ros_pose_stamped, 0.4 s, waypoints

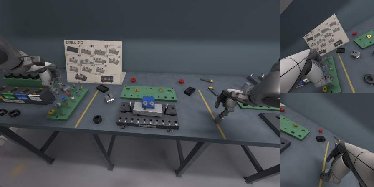R 496 -328 89, 1 6 -100, 98 -17 0, 24, tips 14 23 134, 17 79 136, 6 47 80, -11 43 71. L 462 379 192, 0 0 -100, -97 -23 0, 6, tips 16 -34 134, 17 -67 135, 7 -47 80, -11 -43 71. Base. Head 5 40. Camera 138 7 466, 76 7 -65, 9 -100 0
right_pose: {position: {x: 0.4956, y: -0.3279, z: 0.0895}, orientation: {x: -0.766, y: -0.642, z: -0.022, w: 0.018}}
right_gripper: {position: 0.0237}
right_thumb: {thumb_x: 0.0140, thumb_y: 0.0230, thumb_z: 0.1342}
right_index: {index_x: 0.0166, index_y: 0.0787, index_z: 0.1355}
right_middle: {middle_x: 0.0063, middle_y: 0.0471, middle_z: 0.0803}
right_ring: {ring_x: -0.0111, ring_y: 0.0434, ring_z: 0.0713}
left_pose: {position: {x: 0.4616, y: 0.3793, z: 0.1925}, orientation: {x: -0.784, y: 0.621, z: -0.001, w: 0.001}}
left_gripper: {position: 0.0064}
left_thumb: {thumb_x: 0.0158, thumb_y: -0.0342, thumb_z: 0.1344}
left_index: {index_x: 0.0165, index_y: -0.0672, index_z: 0.1352}
left_middle: {middle_x: 0.0072, middle_y: -0.0466, middle_z: 0.0799}
left_ring: {ring_x: -0.0108, ring_y: -0.0433, ring_z: 0.0713}
base: {forward: 0.0000, left: 0.0000, turn_left: 0.000}
head: {pan: 0.086, tilt: 0.699}

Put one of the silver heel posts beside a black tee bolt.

right_pose: {position: {x: 0.4960, y: -0.3559, z: 0.0795}, orientation: {x: -0.766, y: -0.643, z: -0.001, w: 0.002}}
right_gripper: {position: 0.0234}
right_thumb: {thumb_x: 0.0145, thumb_y: 0.0233, thumb_z: 0.1343}
right_index: {index_x: 0.0164, index_y: 0.0782, index_z: 0.1355}
right_middle: {middle_x: 0.0062, middle_y: 0.0473, middle_z: 0.0807}
right_ring: {ring_x: -0.0110, ring_y: 0.0432, ring_z: 0.0706}
left_gripper: {position: 0.0057}
left_thumb: {thumb_x: 0.0158, thumb_y: -0.0342, thumb_z: 0.1336}
left_index: {index_x: 0.0164, index_y: -0.0670, index_z: 0.1351}
left_middle: {middle_x: 0.0071, middle_y: -0.0466, middle_z: 0.0801}
left_ring: {ring_x: -0.0108, ring_y: -0.0433, ring_z: 0.0714}
